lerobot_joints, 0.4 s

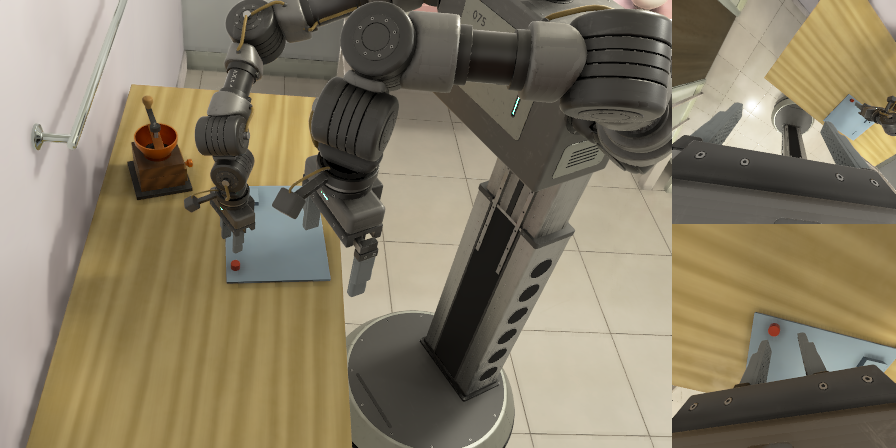R joints 67 24 -101 76 -65 -15 134, 519 -215 81, 0 0 -100, 12 -99 0, 38. L joints 133 19 -130 81 -74 43 143, 581 252 553, 0 0 -100, 0 -100 0, 110. Torso joints 885. Base. Camera 921 727 1194, -41 -57 -71, -87 48 11
{"right_j1.pos": 67.2, "right_j2.pos": 24.2, "right_j3.pos": -100.8, "right_j4.pos": 76.2, "right_j5.pos": -65.2, "right_j6.pos": -15.4, "right_j7.pos": 133.8, "right_grip.pos": 35, "left_j1.pos": 132.6, "left_j2.pos": 18.9, "left_j3.pos": -129.9, "left_j4.pos": 80.6, "left_j5.pos": -74.5, "left_j6.pos": 42.9, "left_j7.pos": 143.2, "left_grip.pos": 100, "t1.pos": 884.9, "forward.pos": 0.0, "left.pos": 0.0, "turn_left.pos": 0.0}

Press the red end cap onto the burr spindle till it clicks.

{"right_j1.pos": 63.8, "right_j2.pos": 20.3, "right_j3.pos": -101.7, "right_j4.pos": 69.9, "right_j5.pos": -61.8, "right_j6.pos": -16.2, "right_j7.pos": 130.7, "right_grip.pos": 35, "left_j1.pos": 132.6, "left_j2.pos": 19.0, "left_j3.pos": -129.9, "left_j4.pos": 80.7, "left_j5.pos": -74.5, "left_j6.pos": 42.9, "left_j7.pos": 143.2, "left_grip.pos": 100, "t1.pos": 885.0, "forward.pos": 0.1, "left.pos": 0.0, "turn_left.pos": 0.0}
